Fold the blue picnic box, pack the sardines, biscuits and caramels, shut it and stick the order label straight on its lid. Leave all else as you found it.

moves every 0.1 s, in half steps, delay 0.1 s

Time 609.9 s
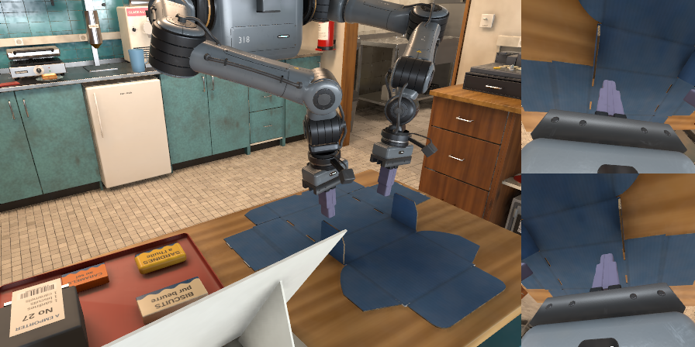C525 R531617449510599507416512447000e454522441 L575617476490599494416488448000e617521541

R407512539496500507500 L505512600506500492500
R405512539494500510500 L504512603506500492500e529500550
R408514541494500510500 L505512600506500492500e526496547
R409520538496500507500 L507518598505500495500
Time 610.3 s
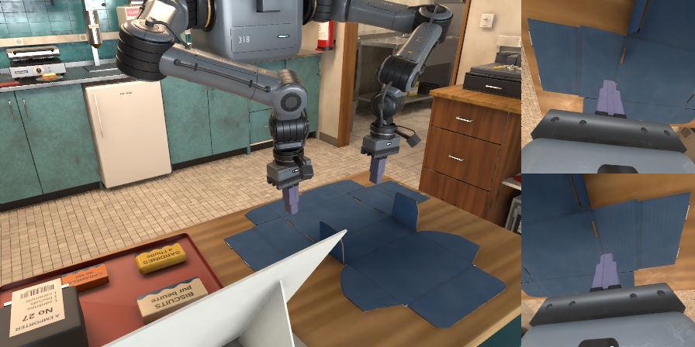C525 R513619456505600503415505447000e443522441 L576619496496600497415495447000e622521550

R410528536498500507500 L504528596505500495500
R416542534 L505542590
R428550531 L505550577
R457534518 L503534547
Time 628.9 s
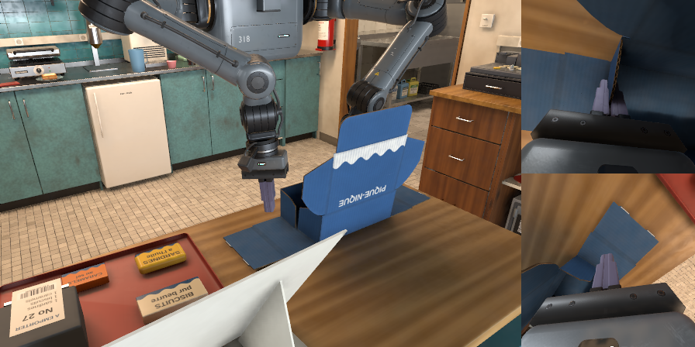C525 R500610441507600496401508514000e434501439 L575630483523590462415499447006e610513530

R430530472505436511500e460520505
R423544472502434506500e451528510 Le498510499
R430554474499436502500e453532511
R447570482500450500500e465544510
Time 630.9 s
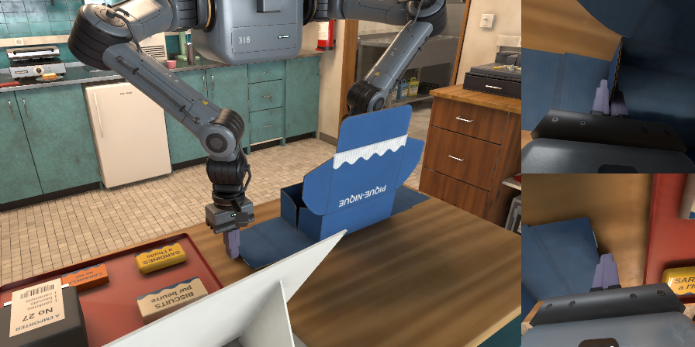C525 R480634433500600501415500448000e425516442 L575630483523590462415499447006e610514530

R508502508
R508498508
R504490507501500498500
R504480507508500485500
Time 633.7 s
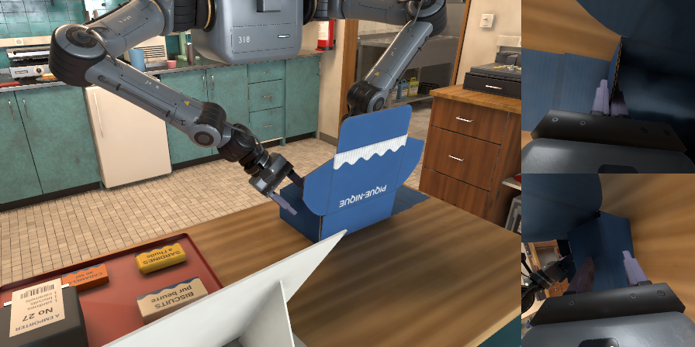C525 R523615458567574501433562459050e409525449 L576630483523589462415500447006e610513531

R502520506479500535500
R499522504479500535500
R499526502479500535496
R498532501479500537500
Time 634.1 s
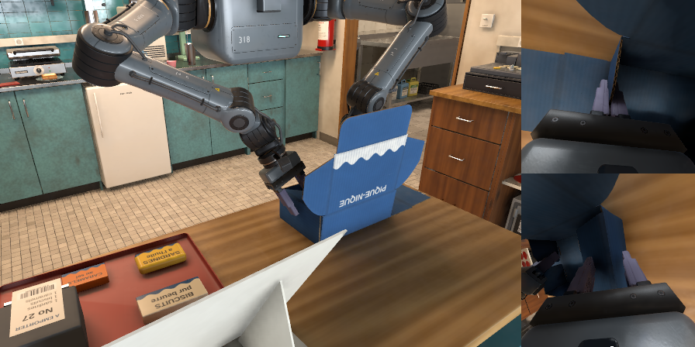C525 R524618459548587489421537451046e423524444 L576630483523589462415500447006e610514530

R496534501479500537496
R496538499479500535500
R493540498480502533500e610512507
R491536496488502522500
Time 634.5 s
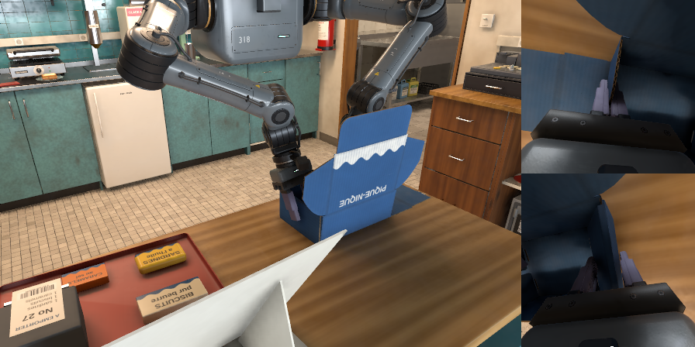C525 R524625459525594475416509447042e445526441 L576630483524589462415500447006e610514530

R486526494494500510460
R481516493499500502460
R484506494501500502471
R486502496
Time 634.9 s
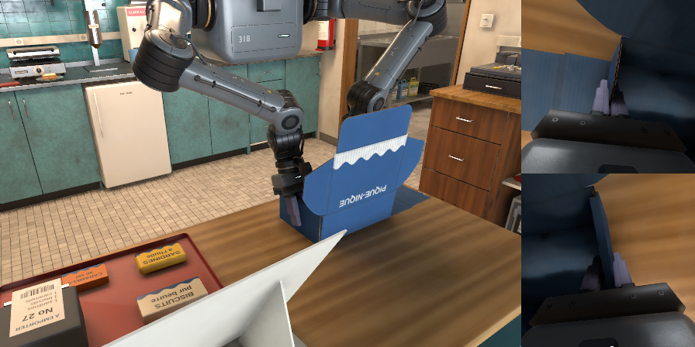C525 R522629457520594472415502447016e452527442 L576630483523589462415500447006e610513530

R494500502499500502500
R496498501
hold
hold
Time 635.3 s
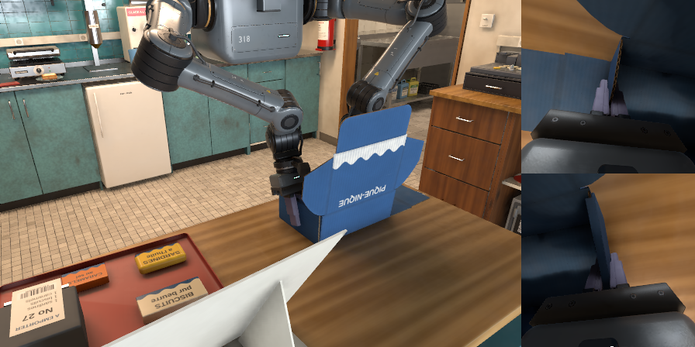C525 R521629457518594471415500447013e452527442 L575630483523589462415500447006e610513530

hold
L499514504495502497517
hold
hold
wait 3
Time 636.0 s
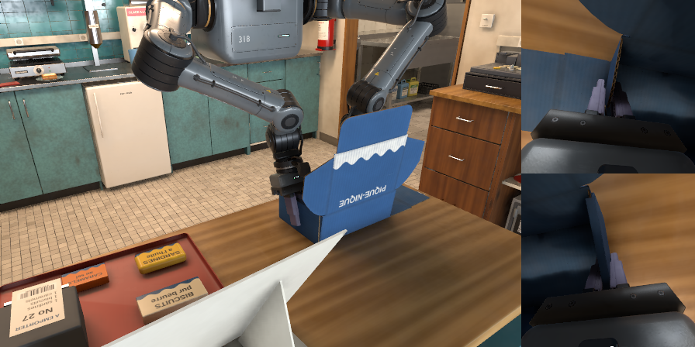C525 R521629457518594471415500447013e452527442 L575630483523590462415499448023e610513530

hold
hold
L496492514497500497500e510510512
L484454532502500499500e528508534
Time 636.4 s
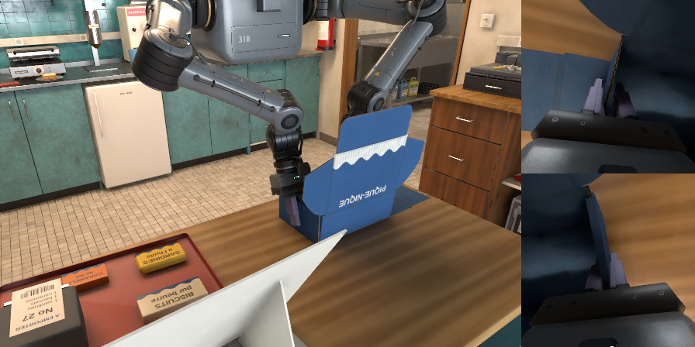C525 R521629457518594471415500447013e452527442 L575630483523590462415500447023e610513530

L476418540507500504500e536490540
L478404539510500506500
L503424541512500507477
L548464545520500511500
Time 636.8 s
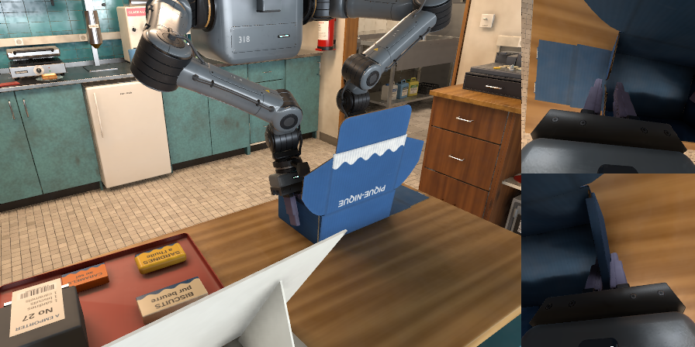C525 R521629457518594471415500447013e451527442 L571613492519593468415500448023e616510537

L582494550525500516500
L593508549525500516500
L590518545523500514500
L585528545520500511500e524498562
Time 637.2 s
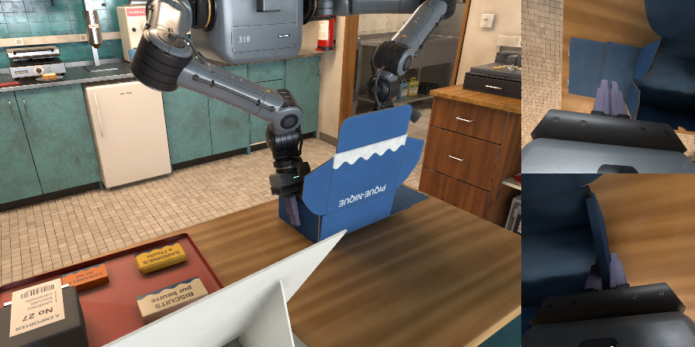C525 R521629457518594471415500447013e451527442 L588612502509598485415500448000e626505555

L585534545515500510500e518500551
Re498504501 L587540542515500508500e514518550
L573552538512500507500e509540539
L549570526510500506500
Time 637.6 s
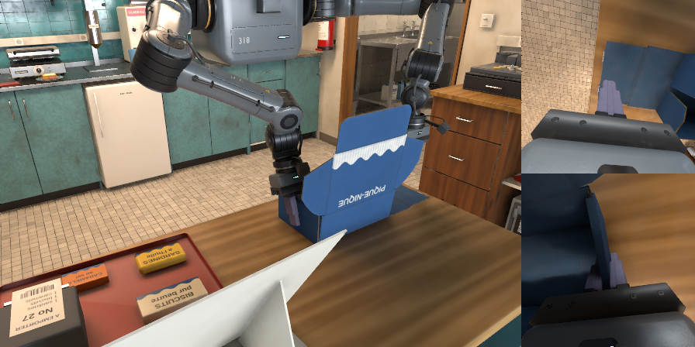C525 R521629457518594471415500447013e451528442 L607620511502600497415500448000e631507567

L529564513
L512530505
hold
L500500500500500500500
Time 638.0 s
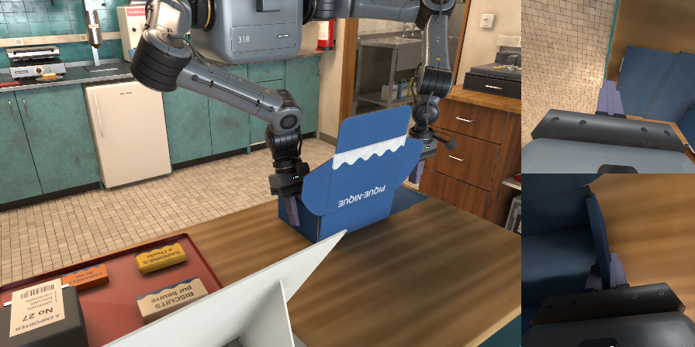C525 R521629457518594471415500447013e451527442 L612630514500600500415500448000e631513569

hold
L499500498
L498506499
L494520500500498500500
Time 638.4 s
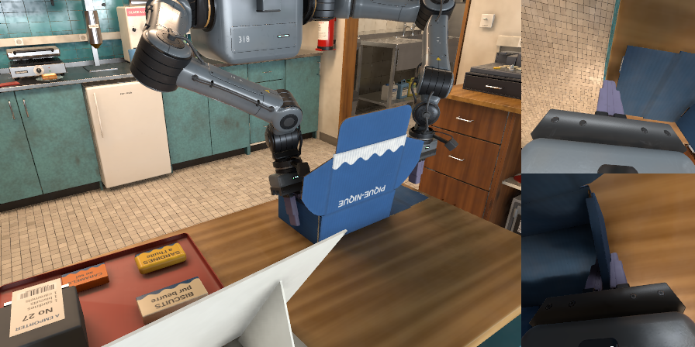C525 R521629457518594471415500447013e451527442 L612630514500600500415500448000e631513568

L491526498
L494522500
L495512497
L490504494
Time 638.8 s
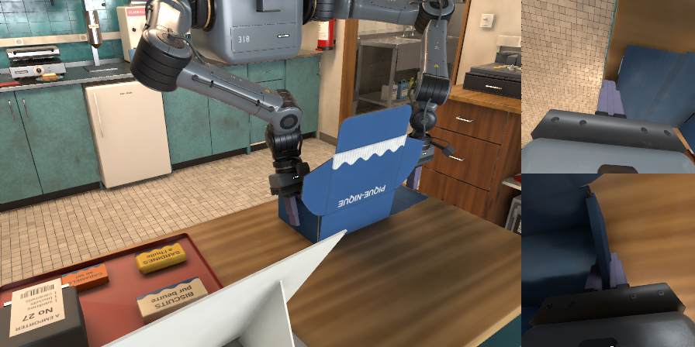C525 R521629457518594471415500447013e451527442 L611635514500600500415500447000e630516566

L490498493
L493492496
L495484497496500507500
L495476497487500520500
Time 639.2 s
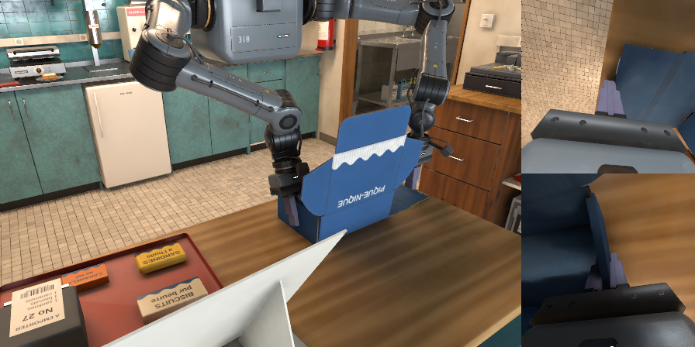C525 R520629457518594471415500447013e451527442 L609634513500600500415500447000e630516566

L492470494481500528500
L490468493478500533500
L486472487479500535500
L486482487479500535500
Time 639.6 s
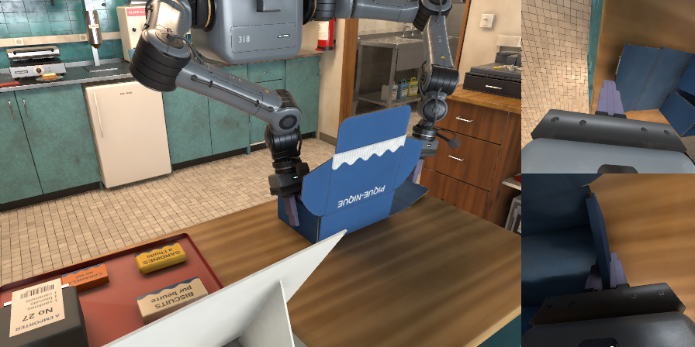C525 R520629457518594471415500447013e451527442 L608628512479597487418475448000e632514578

L483494484476500534500
L479502483476500534500
L471504479477500536540
L467508478479500535540
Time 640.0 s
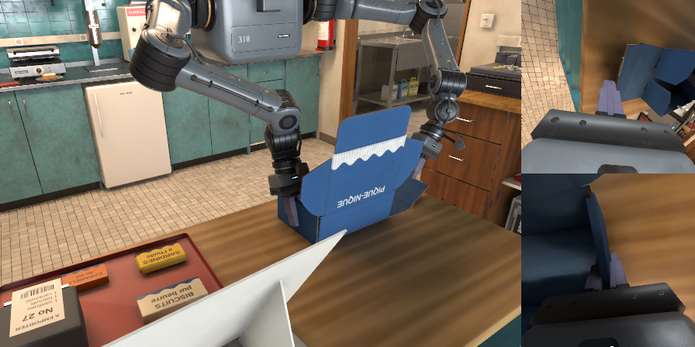C525 R520629457518594471415500448013e451527442 L605626510456585472428448455000e633517587

L474492482477496527540
L481464485473486514540e500498550
L482448486472480504540
L472446481475478499540
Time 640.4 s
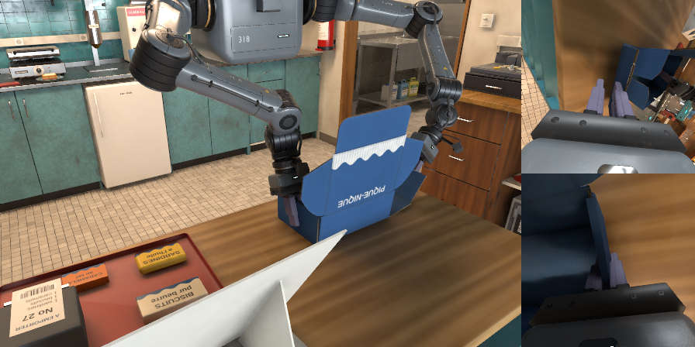C525 R520629457518594471415500447013e451527442 L601622506446571455440430462026e632520592

L459456474480480495537
L453468472482482495500
L448480469485484498500
L445492466489488499500
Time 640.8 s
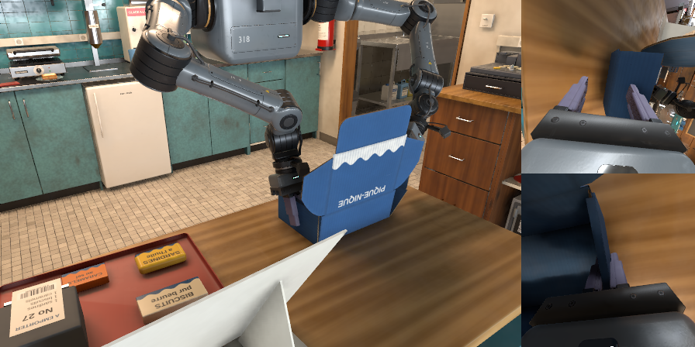C525 R520629457518594471415500447013e451527442 L592613501455564438443426465070e631519602

L434500458
L419504450499498498500
L422508451506498492490e501520429
L445512468512500482500e499508432
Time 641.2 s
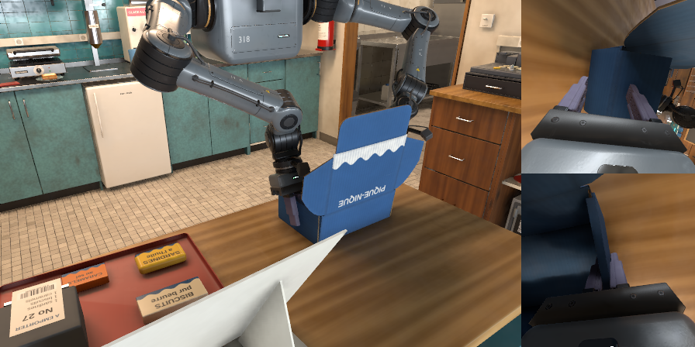C525 R521629457518594471415500447013e451527442 L576613491459563434444425464070e631525595

L467510480514502475482e500498440
L480512489517500472500
L490514494520500469480
L497516497521500465500
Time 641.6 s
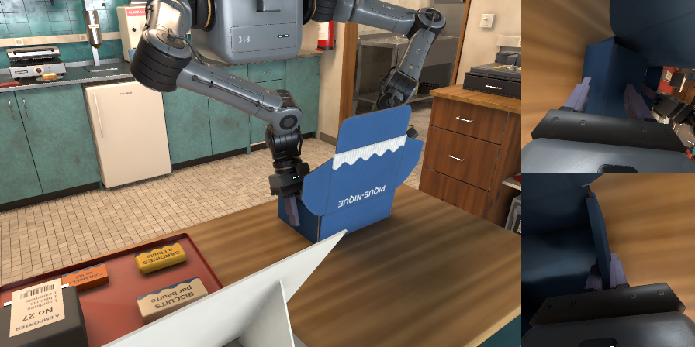C525 R521629457518594471415500447013e451527442 L569615487471576442432441457053e631525582

L499518498521500465500
L498522499522500467500
L498530501524500466496
L500534500523500464500
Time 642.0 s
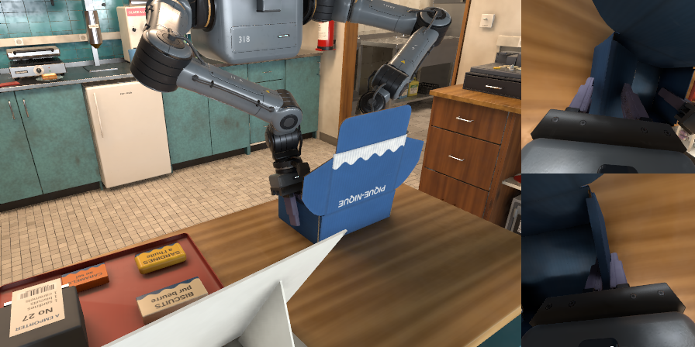C525 R521629457518594471415500447013e451527442 L569619486492589454420467450046e628524566

L502536501521500465496
L505538503521500465500e441510400
L505536505517500472500
L507528504509500487500
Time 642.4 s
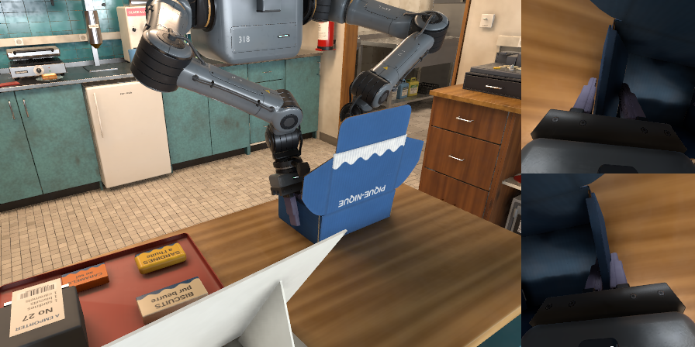C525 R521629457518594471415500447013e451527442 L569626486515594468415496447042e618526545

L513522509505498496460
L515508508501498498460
L510498506500500500471
L505496503
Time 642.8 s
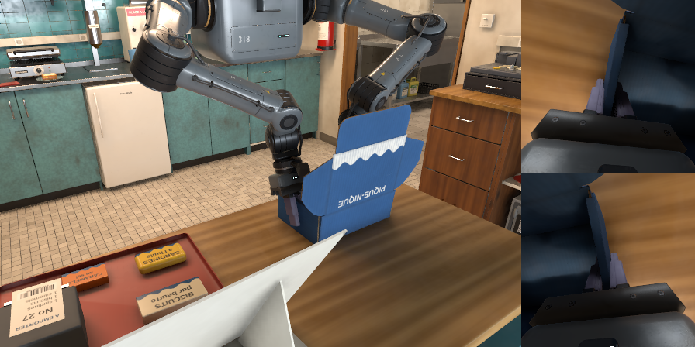C525 R520629457519594471415501447013e451527442 L572629488518594471415499447013e615527542

L502494499
hold
hold
L500498500500500500500
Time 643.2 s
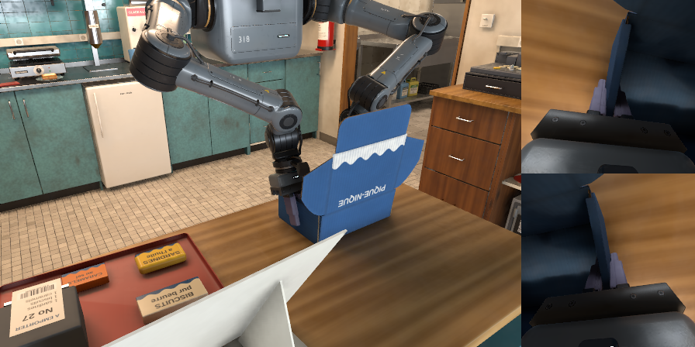C525 R521629457518594472415501447013e451527442 L572629488518594471415500447013e616527542

hold
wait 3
R500504500500500500508 L500504500500500500508
R501508502 L500508500
R501514502 L498512501
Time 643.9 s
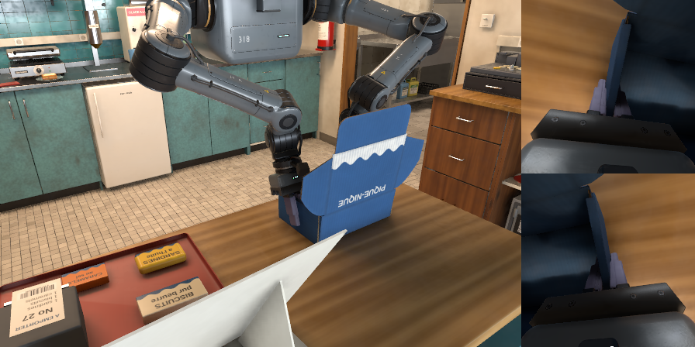C525 R521629457519594471415501448013e451527442 L572629488519594471415501447013e616527542

R501520502500498500500 L501516502
R501524502500498500508 L499520502
R499526504 L499524502500498500508
R499526504 L499528502
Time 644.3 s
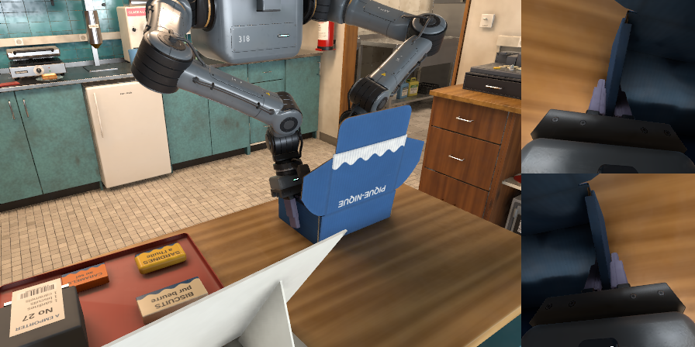C525 R521630457518594471415500447014e452528443 L572630488518594471415501448014e616528542

R499528502 L501528502
R501528502 L500528500
R501528502 L500528500
R501528502
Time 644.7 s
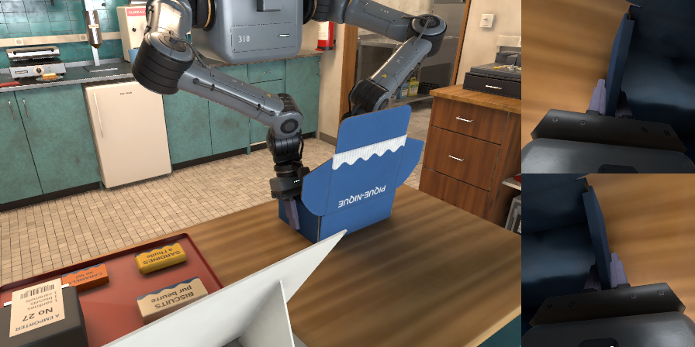C525 R521631457517595473415500447014e452529443 L572631488517595473415500447014e615528542

R500526500495500495512 L502526499493500496512
hold
R502526499
hold
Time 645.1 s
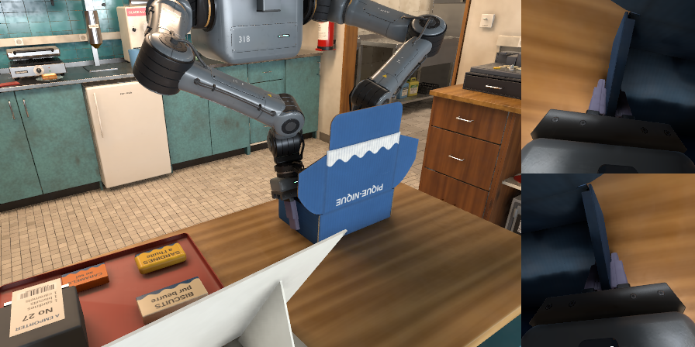C525 R521632457516595474415500447014e452529443 L572632488516595474415500447014e615528542

hold
L504524499492498494500
L504524499
hold
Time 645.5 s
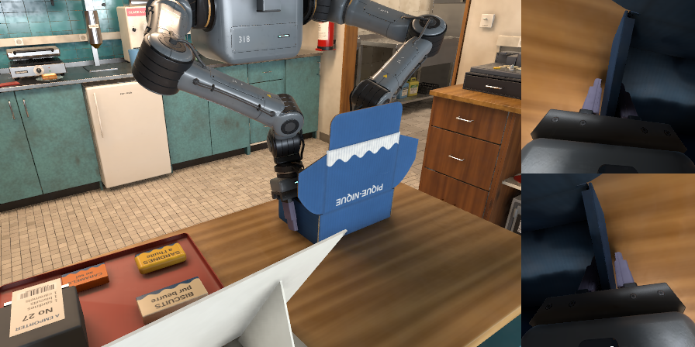C525 R521632458517595475415501447026e451529443 L571632488515595474415499448026e616528542

R499524496
hold
R499520496491500496510 L504520499492498492510
R499504496 L504504499
R499490496 L504490499
R501488498 L504488499
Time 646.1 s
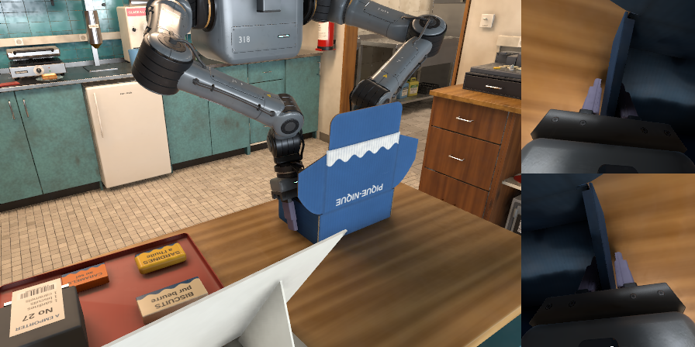C525 R521632457516595475415501447026e451529443 L572631488516595474415500447026e616528542

hold
hold
hold
hold
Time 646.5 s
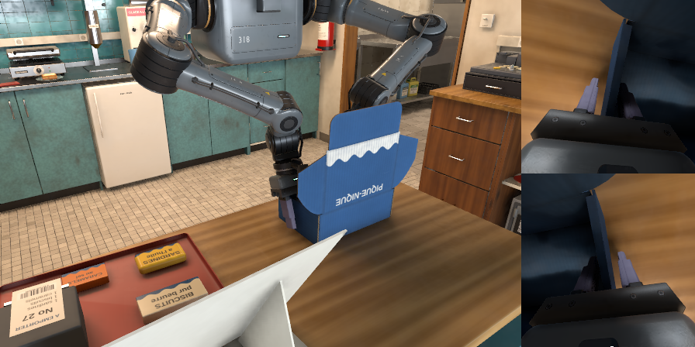C525 R521630457518594472415500447036e451528442 L572630488518594471415500447036e616528542

hold
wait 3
R499502498 L499502498
hold
hold
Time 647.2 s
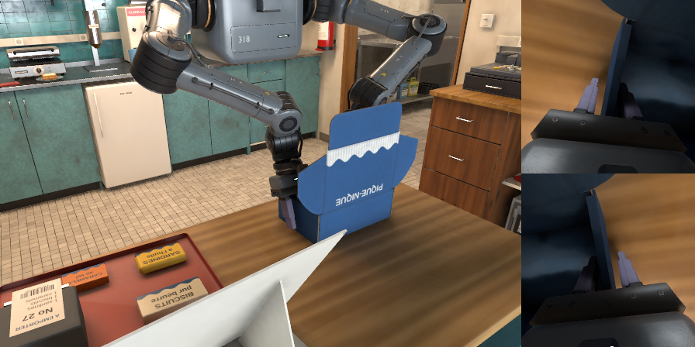C525 R521630457518594471415500447036e451528442 L572630488519594471415500447036e616528542

hold
R500460500e500476494 L500460500
R500418500e499452488 L499418498
R501400498500502500500e497444488 L501402496500502500500e510440493
R495408497504504499500e489444491 L502408499501498504500
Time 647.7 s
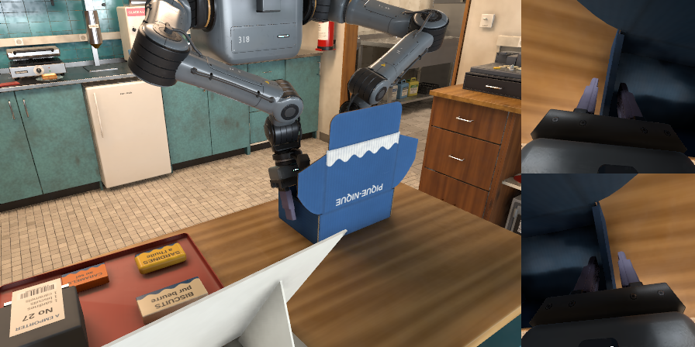C525 R521621457519594471415501447036e451523441 L572621488518594471415500447036e617523542

R478436489520516497500e448460492 L518436512505484519500
R461466478535530492500 L536466523510470535500
R456480475543536490500 L544478529510464543500
R456480475545538489500 L542480530511464545500
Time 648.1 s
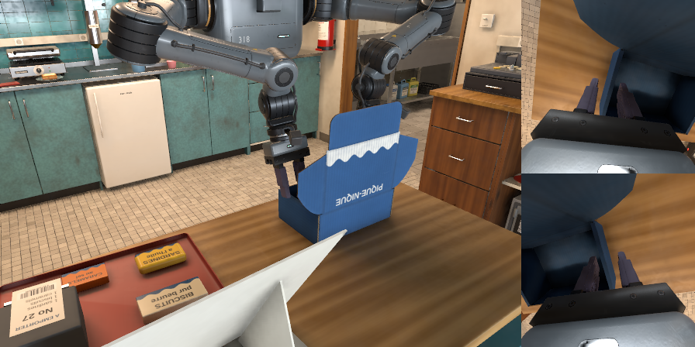C525 R516607454519597482410510458036e439515439 L576607490508597475422491438036e624514550

R458478475545538489500 L543480527511464545500
R459478474545536489500 L542478524511462545500
R466480474545536489500 L538480518511464545500
R474480474545536489500 L534480511511464545500
